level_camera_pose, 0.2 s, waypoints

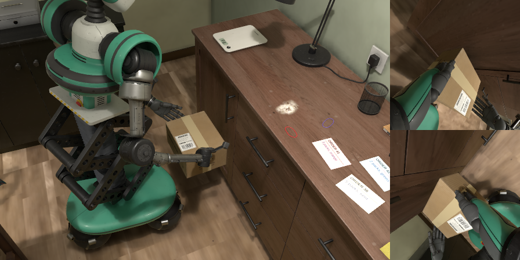R -9 1241 1142, -32 7 95, 29 96 3, 30, tips 55 104 74, 26 142 97, 4 155 100, -18 145 97, -40 123 85. L -135 1260 1326, 59 5 -81, -54 -71 -44, 29, tips 55 -104 74, 26 -141 99, 4 -154 101, -18 -145 97, -40 -123 85. Camera 1764, -2 71 70, 100 3 0
R498810536468507595529596503030t500500500i500500500m500500500r500500500l500500500 L466815581559505419446429456029t500500500i500500500m500500500r500500500l500500500

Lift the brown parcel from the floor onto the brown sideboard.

R496803538467499594525596510015t501500501i500500499m500478520r500492509 L467808577555498416442427464015i500498499m500515514r500516515
